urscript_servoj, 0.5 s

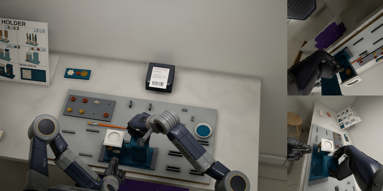R joints 35 87 -70 90 91 -73 -5, 509 -50 186, 0 0 -100, 50 86 1, 42, tips 15 19 124, 24 76 125, 6 76 125, -10 40 66, -21 39 59. L joints 4 101 -117 121 43 -89 -52, 436 37 100, 100 1 -8, 8 -1 100, 0, tips 15 -42 124, 24 -50 125, 6 -51 124, -10 -43 56, -22 -41 51. Torso joints 487. Base. Camera -311 -239 1621, 57 12 -81, 18 -98 -2
servoj([0.6098, 1.5266, -1.2141, 1.5749, 1.5813, -1.2776, -0.0921]) # right
rq_move(144) # right
set_thumb([0.015, 0.019, 0.124]) # right
set_index([0.024, 0.076, 0.125]) # right
set_middle([0.006, 0.076, 0.125]) # right
set_ring([-0.010, 0.040, 0.066]) # right
set_little([-0.021, 0.039, 0.059]) # right
servoj([0.0645, 1.7587, -2.0454, 2.1129, 0.7571, -1.5531, -0.9066]) # left
rq_move(255) # left
set_thumb([0.015, -0.042, 0.124]) # left
set_index([0.024, -0.050, 0.125]) # left
set_middle([0.006, -0.051, 0.124]) # left
set_ring([-0.010, -0.043, 0.056]) # left
set_little([-0.022, -0.041, 0.051]) # left
set_torso([0.487])
set_base([0.000, 0.000, 0.0000])

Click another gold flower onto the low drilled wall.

servoj([0.6175, 1.5097, -1.2272, 1.5805, 1.5737, -1.2725, -0.1000]) # right
rq_move(119) # right
set_thumb([0.014, 0.010, 0.125]) # right
set_index([0.024, 0.075, 0.125]) # right
set_middle([0.007, 0.078, 0.127]) # right
servoj([0.0598, 1.7567, -2.0430, 2.1159, 0.7613, -1.5619, -0.9024]) # left
set_thumb([0.015, -0.045, 0.123]) # left
set_index([0.023, -0.049, 0.124]) # left
set_middle([0.006, -0.050, 0.124]) # left
set_ring([-0.010, -0.042, 0.059]) # left
set_little([-0.021, -0.040, 0.055]) # left
